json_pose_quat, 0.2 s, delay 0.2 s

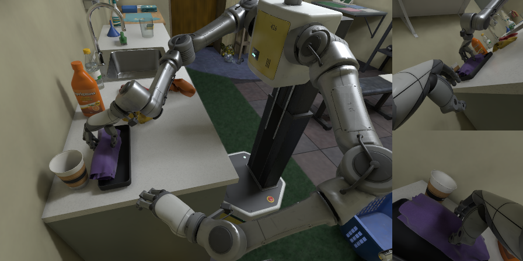R 813 159 981, 21 0 -98, 98 -2 21, 39, tips 12 11 134, 26 67 136, 7 66 136, -12 64 132. L 657 433 957, 43 -44 -79, -55 57 -62, 50, tips 13 -18 134, 25 -84 136, 7 -83 135, -11 -84 131. Base. Camera 641 734 1505, -23 -72 -66, -96 28 3
{"right": {"position": [0.813, 0.159, 0.981], "rotation": [0.073, 0.711, 0.696, 0.074], "gripper": 0.039, "thumb": [0.012, 0.011, 0.134], "index": [0.026, 0.067, 0.136], "middle": [0.007, 0.066, 0.136], "ring": [-0.012, 0.064, 0.132]}, "left": {"position": [0.657, 0.433, 0.957], "rotation": [0.122, -0.354, 0.877, -0.302], "gripper": 0.050, "thumb": [0.013, -0.018, 0.134], "index": [0.025, -0.084, 0.136], "middle": [0.007, -0.083, 0.135], "ring": [-0.011, -0.084, 0.131]}, "base": [0.000, 0.000, 0.000]}

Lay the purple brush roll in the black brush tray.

{"right": {"position": [0.811, 0.159, 0.978], "rotation": [0.072, 0.711, 0.696, 0.072], "gripper": 0.024, "thumb": [0.014, 0.034, 0.132], "index": [0.024, 0.056, 0.133], "middle": [0.006, 0.060, 0.133], "ring": [-0.012, 0.060, 0.131]}, "left": {"thumb": [0.014, -0.018, 0.134]}}
